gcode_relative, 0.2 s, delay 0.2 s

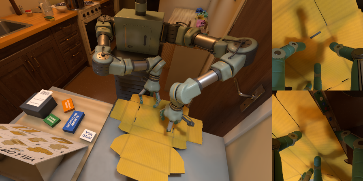R 344 141 36, 34 -4 -94, -37 91 -17, 76, tips 0 -46 146, 40 23 146, -40 23 146. L 471 267 46, 0 0 -100, 99 -11 0, 59, tips 0 38 146, 32 -19 146, -33 -19 147. Base. Camera 850 160 649, -68 -14 -72, -22 97 3

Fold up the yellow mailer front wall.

T1 G91 G1 X0.2 Y0.3 Z-0.9 A0.0 B0.0 C0.0 S76.7
T2 G91 G1 X-0.4 Y0.2 Z-10.1 A0.0 B0.0 C0.0 S59.5
